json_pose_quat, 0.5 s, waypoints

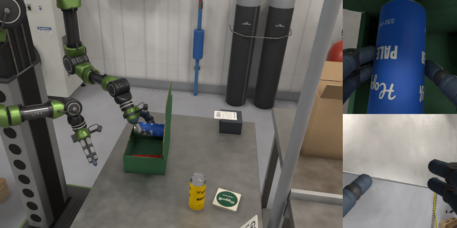R 301 -198 96, 56 -57 -60, 23 -59 77, 64, tips 0 -41 146, 12 40 146, -12 40 147. L 473 44 118, 56 30 -77, 10 -95 -29, 50, tips 0 34 145, 12 -33 147, -12 -34 146. Base. Camera 797 -1140 943, -16 84 -52, 98 19 1
{"right": {"position": [0.301, -0.198, 0.096], "rotation": [0.388, 0.864, 0.235, 0.220], "gripper": 0.064, "thumb": [0.000, -0.041, 0.146], "index": [0.012, 0.040, 0.146], "middle": [-0.012, 0.040, 0.147]}, "left": {"position": [0.473, 0.044, 0.118], "rotation": [0.157, -0.942, -0.004, -0.298], "gripper": 0.050, "thumb": [0.000, 0.034, 0.145], "index": [0.012, -0.033, 0.147], "middle": [-0.012, -0.034, 0.146]}, "base": [0.000, 0.000, 0.000]}

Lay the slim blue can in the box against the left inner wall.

{"right": {"position": [0.300, -0.197, 0.096], "gripper": 0.065, "index": [0.012, 0.041, 0.146]}, "left": {"position": [0.473, 0.051, 0.058], "rotation": [0.158, -0.941, -0.002, -0.298], "gripper": 0.037, "thumb": [0.000, 0.012, 0.139], "index": [0.012, -0.016, 0.143], "middle": [-0.012, -0.016, 0.143]}}
